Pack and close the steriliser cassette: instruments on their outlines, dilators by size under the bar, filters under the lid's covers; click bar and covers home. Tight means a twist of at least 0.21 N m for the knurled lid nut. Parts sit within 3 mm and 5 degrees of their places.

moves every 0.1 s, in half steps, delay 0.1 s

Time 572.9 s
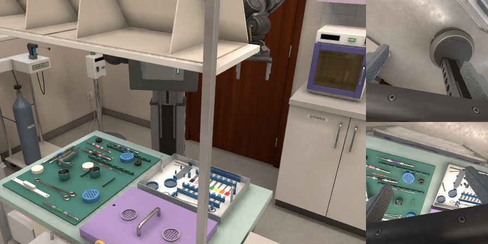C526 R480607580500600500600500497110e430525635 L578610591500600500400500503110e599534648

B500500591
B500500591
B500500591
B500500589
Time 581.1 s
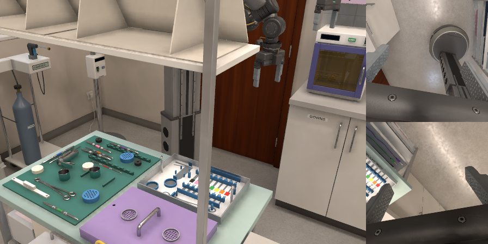C526 R584607565500600500583500556110e531497568 L658565632500600500417500444110e641489694

R449538475500514500500e472528427
R433550463500518500500e465538410
R416562457500524500500e457546400
R409568452500526500500e448556396
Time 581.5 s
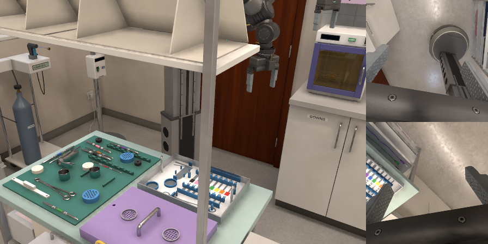C526 R577613562500600500587500549110e527501557 L658565632500600500417500444110e641489694

R406570453500528500500e442566397
R406570453500528500500e431582392
R406570453500528500500e426586400
R405572451500526500500e420592408
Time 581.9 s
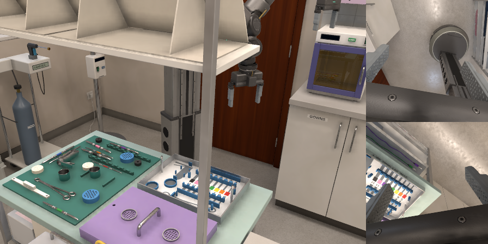C526 R559626553500600500594500533110e516514537 L658565632500600500417500444110e641489694

R405570451499526502500e415592419
R405570451499528502500e408594429
R406570453500528500500e398598440
R405570454500528500500e393590451
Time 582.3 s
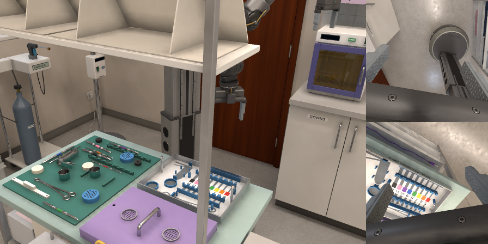C526 R542639544500600500599500516110e499531520 L658565632500600500417500444110e641489694

R401566456500530500500e384588461
R399562457499534502496e384578474
R395556459499538502500e370574484
R391550461499542502495e371560496
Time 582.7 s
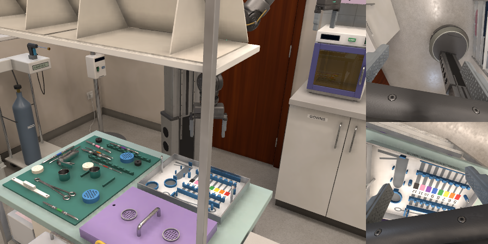C526 R523652535500600501600500496107e478548513 L658565632500600500417500444110e641489694

R385542467500548500500
R382536470500552500496
R379528475500556500500e359532532
R378522477498558499494e356536544 Le500500500
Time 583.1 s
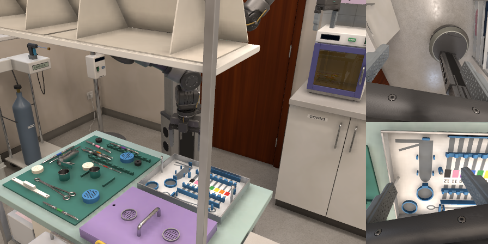C526 R502661529500600501594500466098e453558514 L658565632500600500417500444110e641489694

R374514481499562502500e355532556
R373508483499564502494e366516563
R375506484500566500500e376502570
R374506486500568500495e382502579
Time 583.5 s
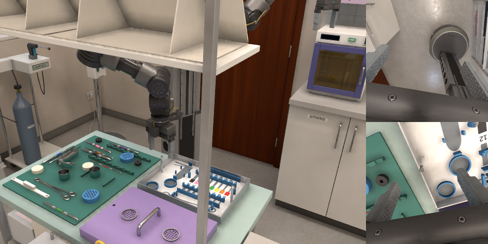C526 R478664525500600500574500432086e426563524 L657565632500600500417500444110e641489694

R375504487500566500500
R374504486499566502494
R375504484499566502500
R375506484499566502494
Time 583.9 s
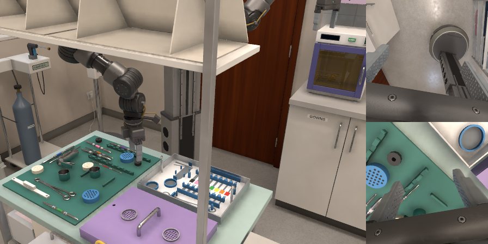C526 R454665522500600500538500407075e405564540 L658565632500600500417500444110e641489694

R377506485500566500500
R375506487500564500495
R374504486500566500500e457508570
R374504486499566502494
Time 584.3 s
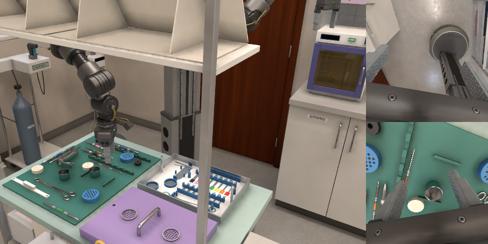C526 R431666519501600500495500400064e393565555 L658565632500600500417500444110e641489694

R377506485499566502500
R377506485499564502495
R384504485500560500500 L500500500
R397504487500554500500e492508519
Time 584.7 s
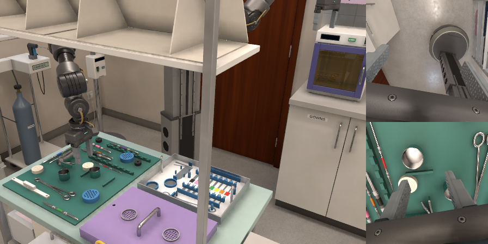C526 R407667517500600500453500412053e387566565 L657565632500600500417500444110e641489694

R422502490499542502500
R446502494499530502500
R471500497
hold
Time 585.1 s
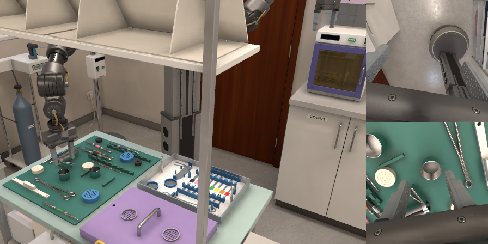C526 R391668515501600500429500429053e386567567 L657565632500600500417500444110e641489694

hold
hold
hold
R500518500
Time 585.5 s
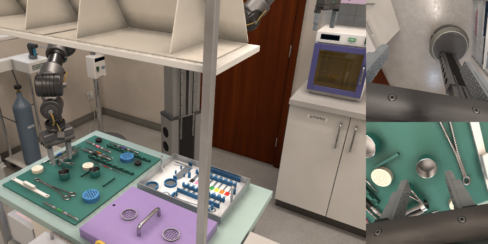C526 R389668515500600500428500430053e386567567 L658565632500600500417500444110e641489694

R502536501
R502558501e518492459
R503568499e526490448
R500566500e530494446
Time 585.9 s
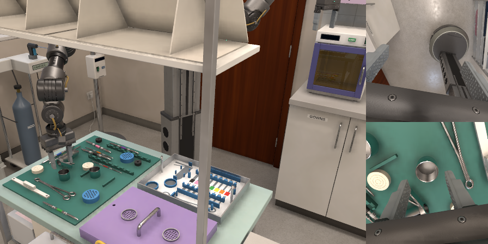C526 R389673515500600500428500431053e388566564 L657565632500600500417500444110e641489694

R500550500
R500526500
hold
hold
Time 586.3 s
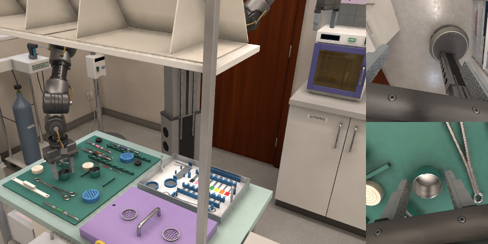C526 R390684515500600500428500430053e393566555 L658565632500600500417500444110e641489694

R501498503500500500477
R502500501
hold
hold
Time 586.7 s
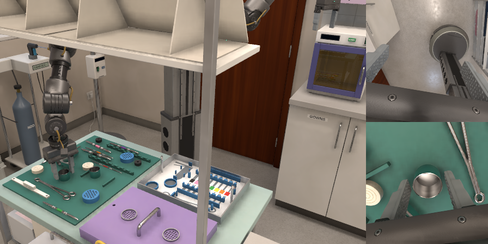C526 R389684515500600500428500430045e393566555 L657565632500600500417500444110e641489694

hold
hold
hold
R500500500500500500490
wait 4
R500484500
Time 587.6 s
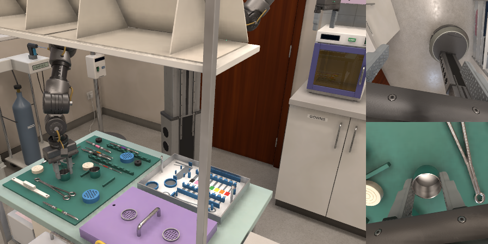C526 R390684515500600500428500430038e393566555 L657565632500600500417500444110e641489694

R500462500
R500430500e474478541 Le500500500
R507410500500504500500e471476546
R531404497502516501500
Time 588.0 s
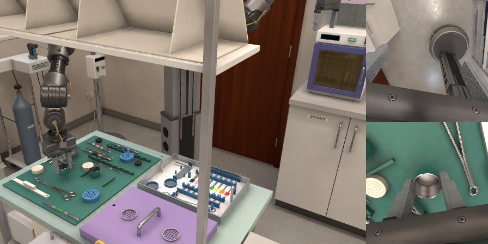C526 R390675515500600500428500431038e390564560 L657565632500600500417500444110e641489694

R566418492502530501500
R600448486502542501500
R619478482501552498500
R630496480501556498500
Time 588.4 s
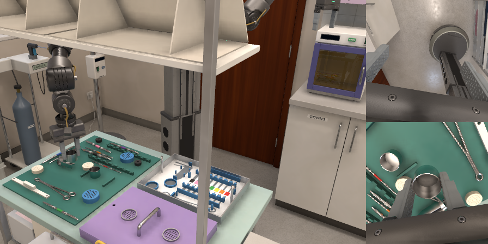C526 R402662513499600500415499447038e387561565 L657565632500600500417500444110e641489694

R631502483501558498500
R629500485500558500500
R628500486500558500500
R631498486500558500500
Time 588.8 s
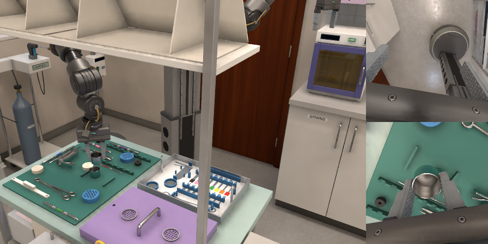C526 R427662510500600500402500482038e393563554 L657565632500600500417500444110e641489694

R629500485500558500500
R631500483501558498500
R628502484501558498500e579506424
R628506484501558498500
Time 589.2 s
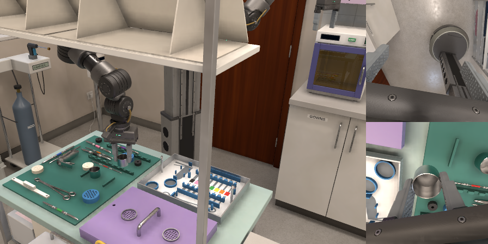C526 R451662507500600500402500519038e405565540 L658565632500600500417500444110e641489694

R619514485500554500500
R592540490500542500500
R558564494500526500500
R524568497500514500500
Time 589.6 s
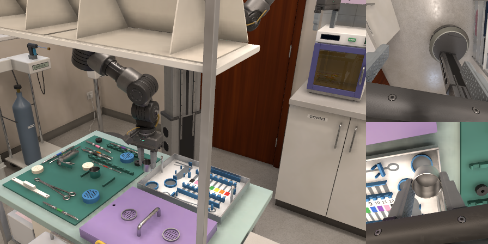C526 R472667504500600501413500549038e422568527 L658565632500600500417500444110e641489694

R507554497
R497530501
R499514502
R499506502
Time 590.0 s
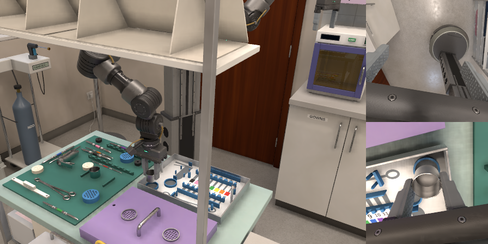C526 R474676504500600501415500552038e427573524 L657565632500600500417500444110e641489694

hold
R500502500
hold
R500500500
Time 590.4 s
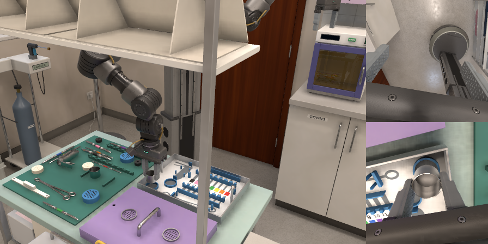C526 R474677504500600500415500552038e427573524 L658565632500600500417500444110e641489694

hold
hold
hold
R502508501
R502516501
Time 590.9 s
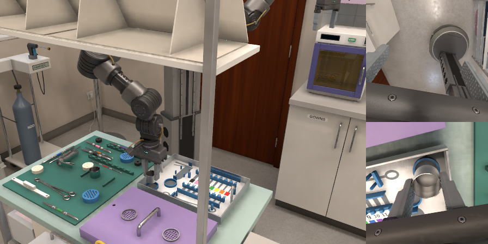C526 R474677504500600500415500552038e427573524 L658565632500600500417500444110e641489694

R502524501
R500524500
R500524500
R500520500
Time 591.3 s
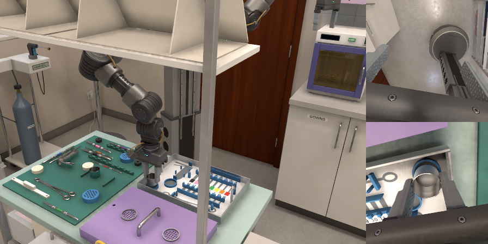C526 R474680504500600501415500552038e428575524 L657565632500600500417500444110e641489694

R502516501
R500512500
hold
hold
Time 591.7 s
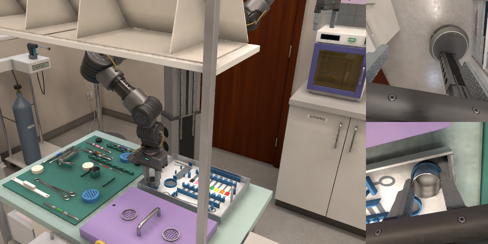C526 R474684504500600500415500552038e430577523 L658565632500600500417500444110e641489694

hold
R500500500500500500510
R500500500500500500507
hold
hold
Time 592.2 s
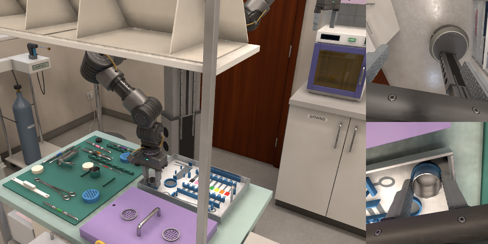C526 R474684504500600500415500552048e430577523 L658565632500600500417500444110e641489694

hold
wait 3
R500484500
R500464500
R497434501
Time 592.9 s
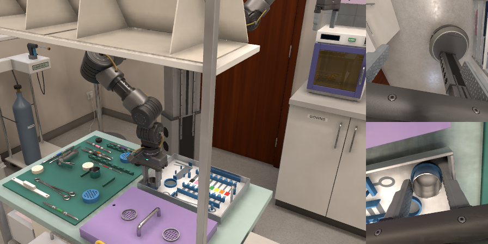C526 R474684504500600500415500552045e429577523 L658565632500600500417500444110e641489694

R489418505
R458420512
R425438521500500500503
R395468529
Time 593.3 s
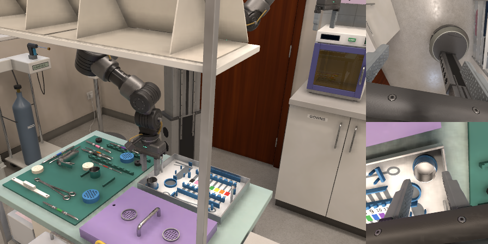C526 R472670504500600500415500552045e423571526 L658565632500600500417500444110e641489694

R382490533
R377504534
R380506534
R381506535
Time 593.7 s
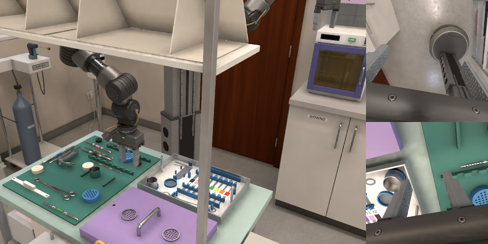C526 R451666510500600500415500552048e406567539 L657565632500600500417500444110e641489694

R382504533499500502503
R389504531
R401504527
R425504521e469494549 Le502500501
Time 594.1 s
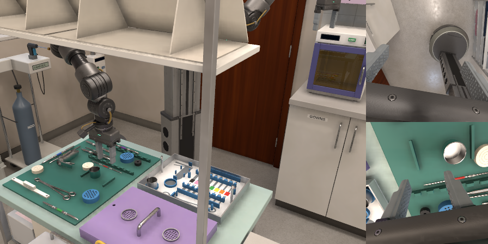C526 R429667517500600500415500552051e394563553 L658565632500600500417500444110e641489694

R449502514
R475500505
hold
hold
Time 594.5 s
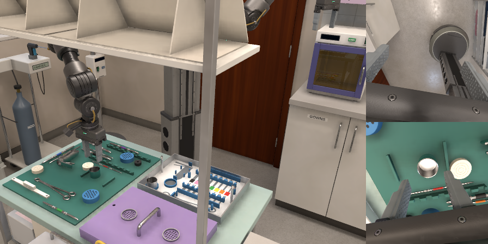C526 R417668520500600500415500552051e389562561 L657565632500600500417500444110e641489694

hold
hold
R500518500
R502536501
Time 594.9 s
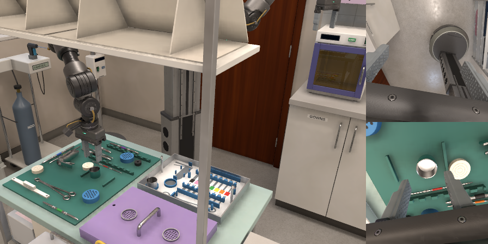C526 R417668520500600500415500552051e389562561 L658565632500600500417500444110e641489694

R502560501
R501570498
R501566498
R501548498
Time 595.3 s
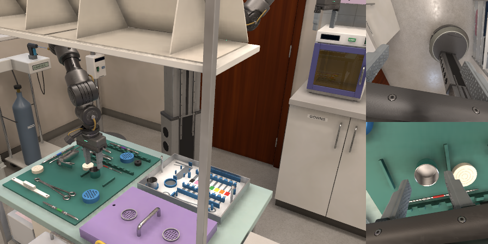C526 R417677520500600500415500552051e392564555 L657565632500600500417500444110e641489694

R500526500
R499510502
hold
R501498503500500500479
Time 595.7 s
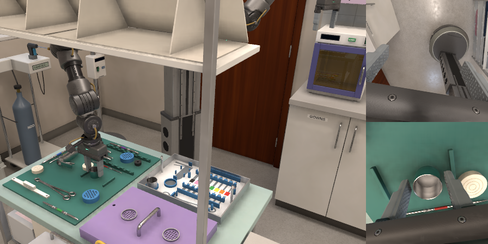C526 R418684520500600500415500552051e395566552 L657565632500600500417500444110e641489694

hold
R501500498
hold
hold
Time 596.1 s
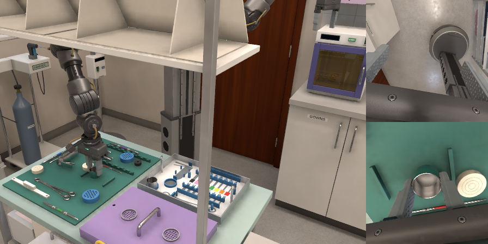C526 R418684520500600500415500552038e395566552 L658565632500600500417500444110e641489694

hold
R500486500500500500490
R500468500
R500440500
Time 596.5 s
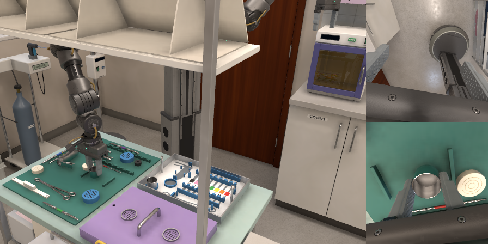C526 R418682520500600500415500552038e395566552 L657565632500600500417500444110e641489694

R504420501
R520408499
R545410495
R576438489
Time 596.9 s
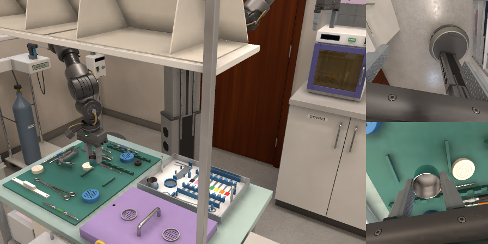C526 R420668520500600499415500552038e390562559 L657565632500600500417500444110e641489694

R603468484
R617492481
R622498482
R619500482
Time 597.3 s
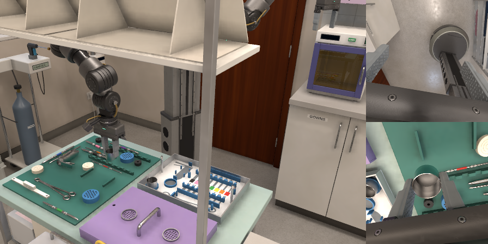C526 R438661516500600500415500552038e395563551 L657565632500600500417500444110e641489694

R617500486e576512418
R619500485
R619498485
R618500484
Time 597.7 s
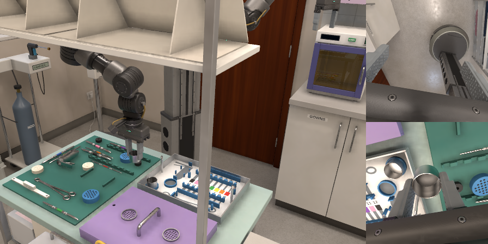C526 R461661513500600500415500552038e409566536 L657565632500600500417500444110e641489694

R618502484501500498500
R615510485
R604524487e600516450
R577546490
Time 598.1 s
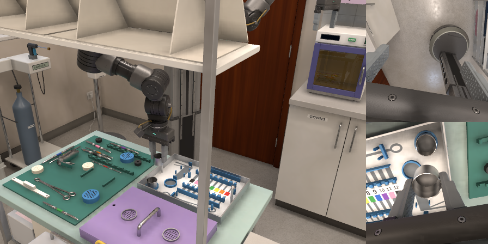C526 R483663510500600500415500552038e427568524 L658565632500600500417500444110e641489694

R545562495
R517562497
R503548499
R497528501
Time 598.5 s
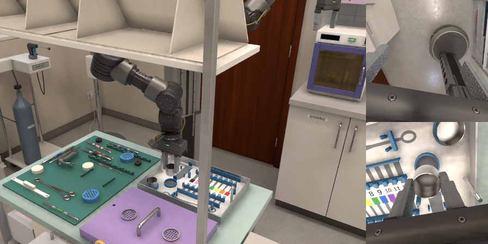C526 R491673509500600501415500552038e439574519 L658565632500600500417500444110e641489694

R499514502
R500504500
R500502500
R500502500
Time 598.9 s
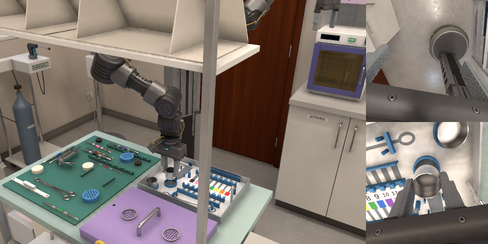C526 R491676509500600500415500552038e439576519 L657565632500600500417500444110e641489694

hold
hold
hold
hold
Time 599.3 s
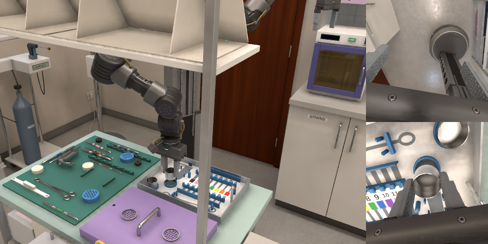C526 R491677509500600500415500552038e439576519 L657565632500600500417500444110e641489694

R500506500
R500516500
R500524500
R500526500
R500524500
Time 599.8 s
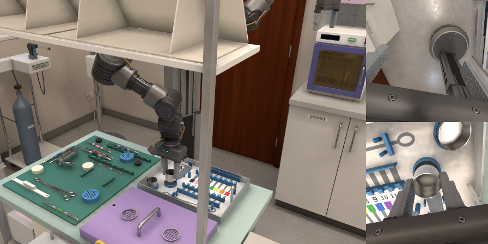C526 R491679509500600500415500552038e440578519 L658565632500600500417500444110e641489694

R500520500
R499516502
R500510500
R500506500
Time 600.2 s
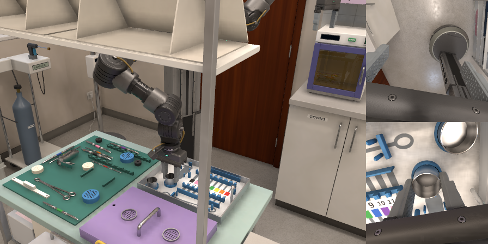C526 R491683509500600500415500552038e441580519 L658565632500600500417500444110e641489694

hold
hold
hold
R500500500500502500510
R500500500500502500507
